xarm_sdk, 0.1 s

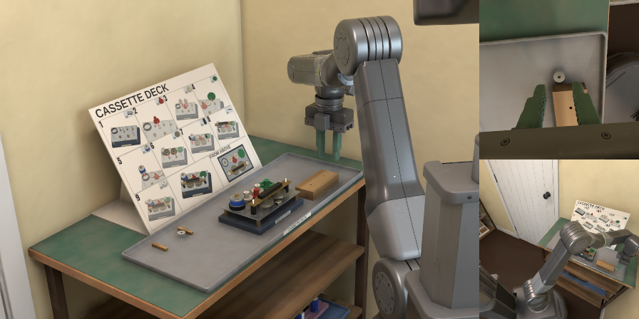R 632 36 866, 0 0 -100, -67 -75 0, 31. Base. Camera -882 353 1531, 91 -6 -40, -8 -100 -4
arm.set_servo_cartesian([631.6, 35.7, 865.9, 179.9, 0.3, -41.7])
arm.set_gripper_position(241)
base.move(0.0, 0.0, 0.0)

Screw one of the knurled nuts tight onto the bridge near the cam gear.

arm.set_servo_cartesian([633.4, 33.7, 865.2, 180.0, 0.1, -41.8])
base.move(-0.2, 0.0, 0.0)
